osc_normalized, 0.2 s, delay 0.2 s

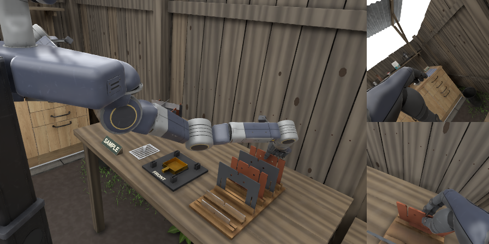R 536 -648 140, 19 33 -93, 86 -50 0, 0, tips 14 40 124, 24 53 126, 6 54 125, -10 40 59, -21 40 53. L 521 336 449, 47 27 -84, -72 -43 -54, 96, tips 15 12 123, 21 -106 124, 4 -106 125, -13 -107 122, -28 -104 102. Base. Camera -436 -518 695, 88 22 -42, 27 -96 6

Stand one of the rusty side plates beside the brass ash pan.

[-0.001, 0.000, 0.224, 0.000, 0.000, 0.000, 1.00, 0.007, 0.020, -0.013, 0.000, -0.006, -0.006, -0.005, -0.007, -0.006, 0.000, 0.004, -0.009, -0.002, 0.005, -0.006, 0.002, 0.004, -0.002, 0.005, 0.003, 0.000, -1.00, 0.000, 0.000, 0.000, 0.000, 0.000, 0.000, 0.000, 0.000, 0.000, 0.000, 0.000, 0.000, 0.000, 0.000, 0.000, 0.000, 0.000, 0.000]
